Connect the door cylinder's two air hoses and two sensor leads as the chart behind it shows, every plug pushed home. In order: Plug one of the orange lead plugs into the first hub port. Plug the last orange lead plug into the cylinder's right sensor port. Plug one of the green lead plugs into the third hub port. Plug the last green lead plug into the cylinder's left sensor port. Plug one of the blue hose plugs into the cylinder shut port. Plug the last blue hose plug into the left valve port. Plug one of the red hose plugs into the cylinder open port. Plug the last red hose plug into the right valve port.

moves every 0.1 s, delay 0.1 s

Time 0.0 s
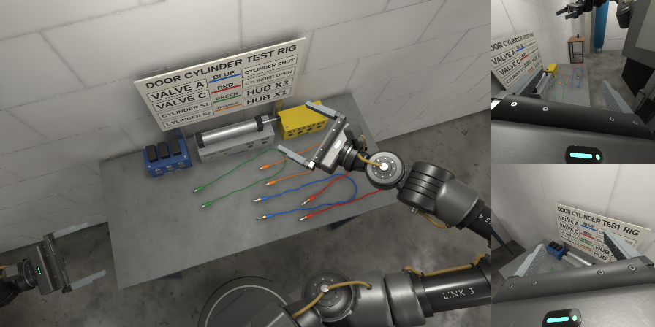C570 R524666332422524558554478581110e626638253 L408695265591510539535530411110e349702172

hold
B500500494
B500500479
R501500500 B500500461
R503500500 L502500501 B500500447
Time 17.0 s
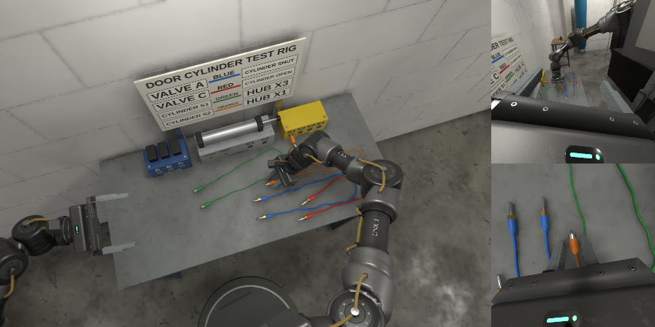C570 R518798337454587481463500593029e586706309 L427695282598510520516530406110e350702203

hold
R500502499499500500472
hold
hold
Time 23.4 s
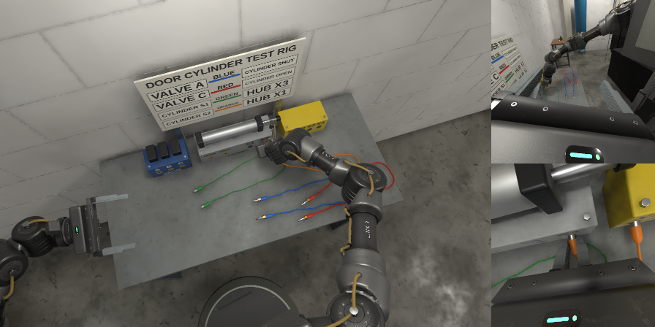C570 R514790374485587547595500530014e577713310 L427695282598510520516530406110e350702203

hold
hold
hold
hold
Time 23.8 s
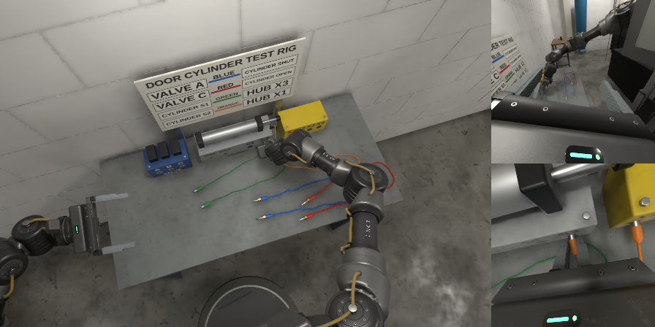C570 R514790374484586548595500530014e578713310 L427695282598510520516530406110e350702203

R500500499500500500515
R500500500
hold
hold
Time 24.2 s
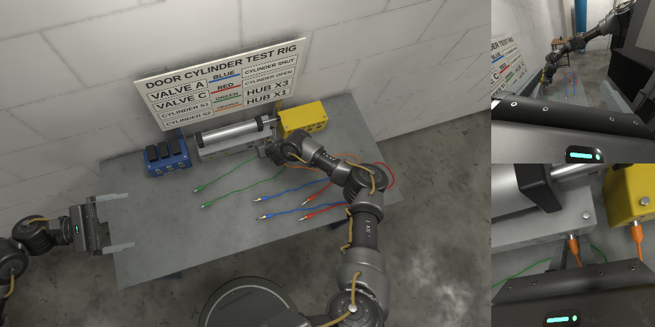C570 R514790373485586548595500530029e578714309 L427695282598510520516530406110e350702203

hold
hold
hold
hold
R501489495
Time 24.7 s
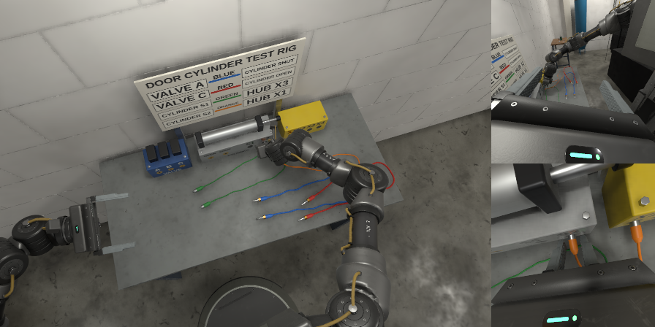C570 R514790373484586548595500530029e578714309 L427695282598510520516530406110e350702203

R501479490500499500500e511488502
R497471485500495500500
R490471481500489500500
R481476480500484500500
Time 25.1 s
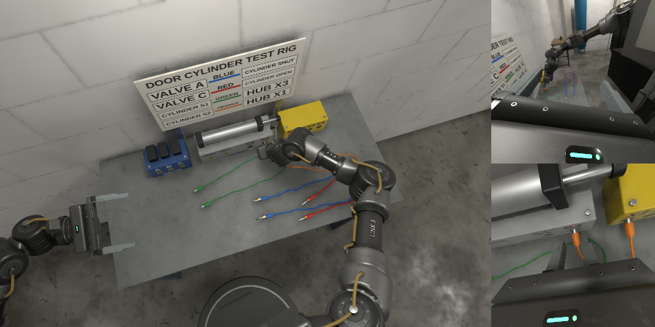C570 R512780368481586547593500537029e582709310 L427695282598510520516530406110e350702203

R476484481500482500500
R473492483500480500500
R473495485500480501500
R474497486500480501500
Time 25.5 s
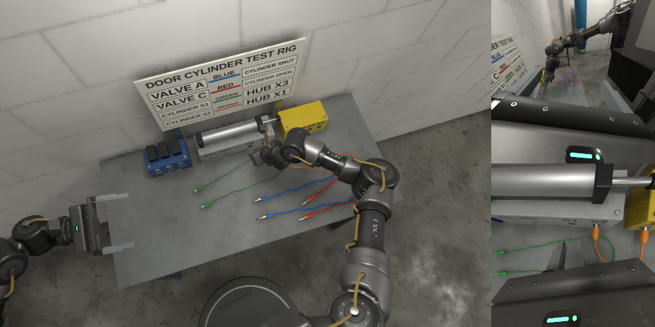C570 R502775360469586540579500561029e582707311 L427695282598510520516530406110e350702203

R476498487500480501500
R477500487500480500500
R477501488500481500500
R476501488500480501500
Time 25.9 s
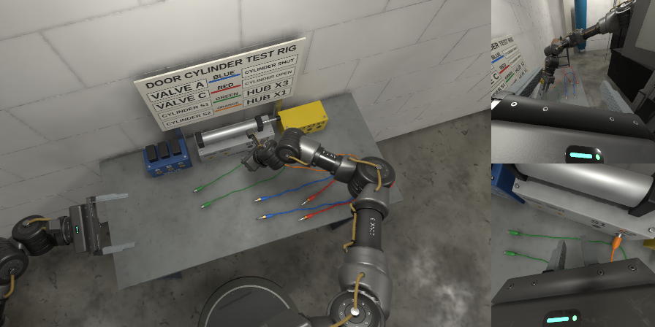C570 R492775355459586530559500580029e578707312 L427695282598510520516530406110e350702203

R477501488500480501500
R479502488500480501500
R478502488500480500500
R479502488500481500500
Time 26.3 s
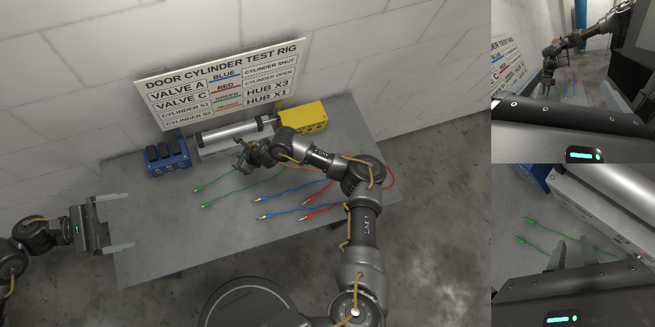C570 R483776350451585517534501594029e573707314 L427695282598510520516530406110e350702203

R478502488500480500500
R478503488500480501500
R478503487500480501500
R478504487500481500500
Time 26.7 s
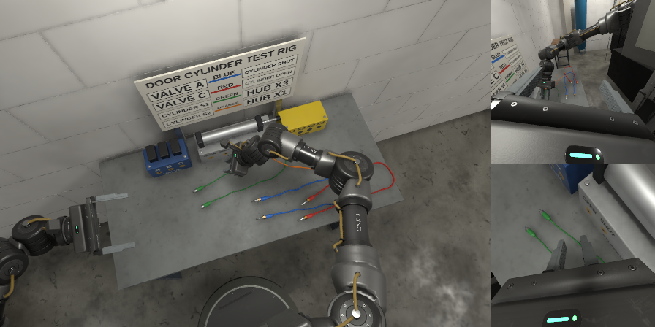C570 R474777345447585502506501600029e564707316 L427695282598510520516530406110e350702203

R478504488500481500500
R477505487500480501500
R476506486501480501500
R475508486501481500500
